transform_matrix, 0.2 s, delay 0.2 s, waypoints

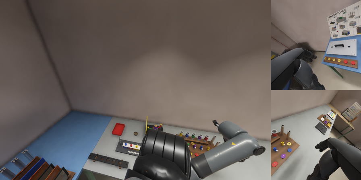R -284 -545 267, 13 3 -99, -97 -22 -13, 96, tips 17 -13 122, 29 106 123, 6 107 125, -13 40 67. L 329 403 347, 0 1 -100, -51 -86 -1, 96, tips 17 13 122, 29 -106 123, 6 -107 125, -18 -107 121. Base. Head -68 28. Camera 85 -84 836, 34 -82 -47, -92 -38 0
right matrix: 0.227 -0.965 0.130 -0.284 -0.974 -0.224 0.034 -0.545 -0.004 -0.134 -0.991 0.267; gripper: 0.096; thumb: 0.017 -0.013 0.122; index: 0.029 0.106 0.123; middle: 0.006 0.107 0.125; ring: -0.013 0.040 0.067
left matrix: 0.861 -0.509 0.002 0.329 -0.509 -0.861 0.009 0.403 -0.003 -0.009 -1.000 0.347; gripper: 0.096; thumb: 0.017 0.013 0.122; index: 0.029 -0.106 0.123; middle: 0.006 -0.107 0.125; ring: -0.018 -0.107 0.121
base: 0.000 0.000 0.000
head: -1.180 0.489

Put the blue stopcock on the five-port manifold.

right matrix: 0.211 -0.966 0.149 -0.283 -0.978 -0.208 0.033 -0.542 -0.001 -0.153 -0.988 0.262; index: 0.029 0.106 0.124
left matrix: 0.865 -0.501 0.002 0.328 -0.501 -0.865 0.011 0.403 -0.003 -0.010 -1.000 0.348
